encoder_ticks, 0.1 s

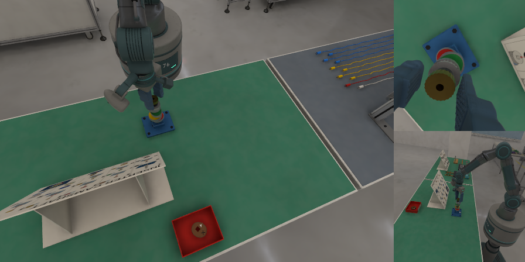R joints 31 23 115 0 43 124, 436 -245 169, -1 0 -100, 43 -90 -1, 45. Torso joints 204. Base. Camera 828 -401 746, -33 34 -88, 62 78 7
2401,2305,3358,2045,2534,3459,45,204,0,0,2048

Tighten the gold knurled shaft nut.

2387,2307,3355,2048,2533,3106,45,204,0,0,2048
